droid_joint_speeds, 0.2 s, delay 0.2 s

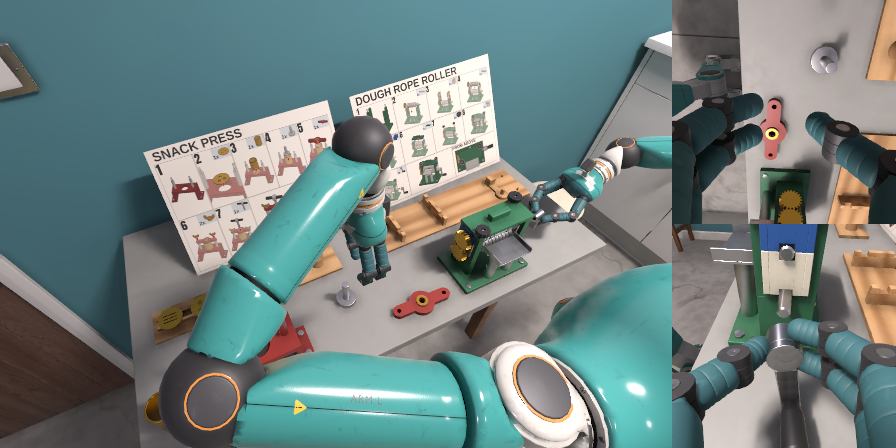R joints 41 96 -32 116 164 -53 -14, 392 -192 84, -5 93 -35, 99 8 7, 12, tips 0 -17 144, 12 11 146, -12 13 147. L joints 125 99 -65 126 -59 103 60, 365 283 222, -1 0 -100, 100 0 -1, 28, tips 0 23 145, 12 -22 147, -12 -22 147. Torso joints 370. Base. Camera 54 446 726, 61 -24 -75, -41 -91 -5

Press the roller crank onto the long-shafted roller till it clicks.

[-0.08, -0.05, 0.05, 0.00, 0.01, 0.03, 0.01, 1.00, 0.000, 0.000, 0.000, 0.000, 0.000, 0.000, 0.000, 0.000, 0.000, -0.01, 0.00, -0.01, 0.01, -0.01, -0.01, 0.00, 0.78, 0.000, 0.000, 0.000, 0.000, 0.000, 0.000, 0.000, 0.000, 0.000, 0.004, 0.000, 0.000, 0.00]
